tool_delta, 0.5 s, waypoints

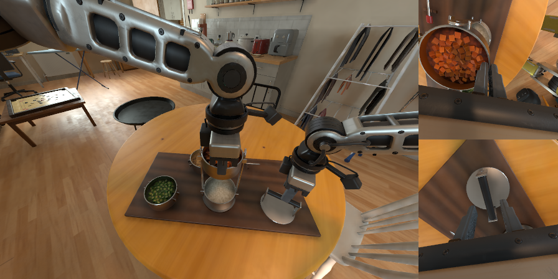R 232 380 224, 0 100 0, -51 0 -86, 41. L 29 257 210, 1 100 2, -9 2 -100, 4. Base. Camera 497, 0 63 77, 100 0 0

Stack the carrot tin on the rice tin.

R500500500 L500502596500500500496 B500500500
